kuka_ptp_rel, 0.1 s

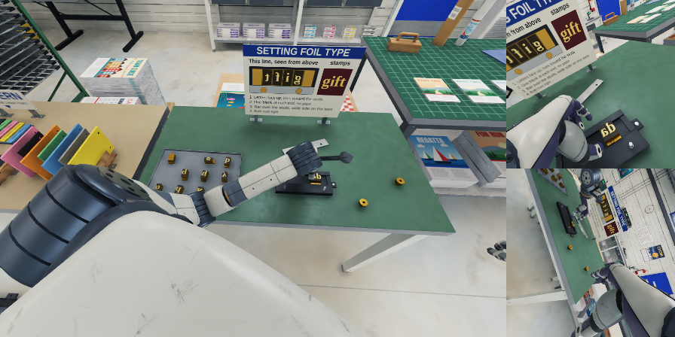R joints -5 55 15 124 74 -67 -47, 469 -341 208, 41 -12 -91, 48 87 10, 96, tips 15 -12 123, 21 106 124, 4 106 125, -13 107 122, -28 104 102. L joints 19 16 -30 107 -4 -85 65, 563 132 75, 14 -21 -97, -87 -49 -2, 29, tips 15 -16 124, 15 -77 126, 6 -43 74, -10 -40 64, -22 -39 59. Torso joints 797. Base. Head 37 54. Camera 109 43 649, 47 36 -81, 60 -80 0

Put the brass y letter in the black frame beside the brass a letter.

R: PTP_REL {A1 0.03, A2 0.00, A3 0.00, A4 -0.14, A5 0.09, A6 0.01, A7 -0.11}
L: PTP_REL {A1 -1.61, A2 5.22, A3 0.34, A4 2.54, A5 4.67, A6 5.35, A7 -4.20}
L: SET_ring({ring_x 0.0, ring_y 0.0, ring_z 1.2})
